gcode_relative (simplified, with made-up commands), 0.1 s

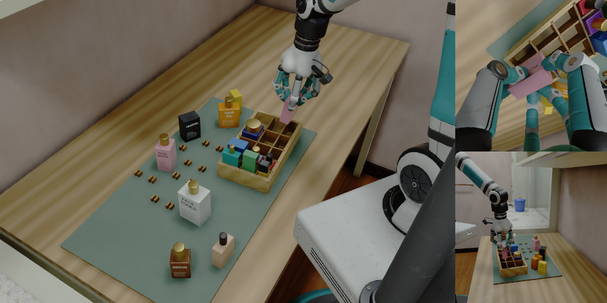R 492 17 926, 2 9 -100, 81 59 7, 19, tips 0 -19 146, 34 -11 146, 8 15 144, -8 15 145, -35 -12 146. Base. Camera -215 538 1545, 66 -31 -69, -42 -91 1

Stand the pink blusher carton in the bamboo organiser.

G91 G1 X0.3 Y-2.5 Z-8.3 A0.0 B0.0 C0.0 S4.5
